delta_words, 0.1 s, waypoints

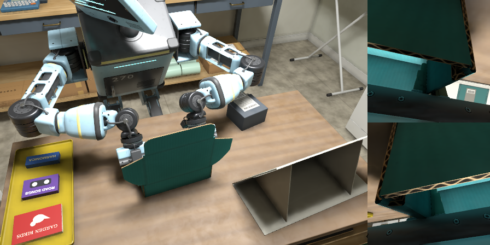R -134 788 559, 19 82 -55, 94 0 34, 10. L 77 779 637, 21 79 -57, 94 0 35, 9. Base. Camera 815, 0 68 73, 100 -1 0

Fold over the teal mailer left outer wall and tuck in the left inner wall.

R right 1 down 10 near 1 tipnear 1 close 1 L right 3 down 25 away 2 tipaway 2 tipright 2 close 3 B500500500
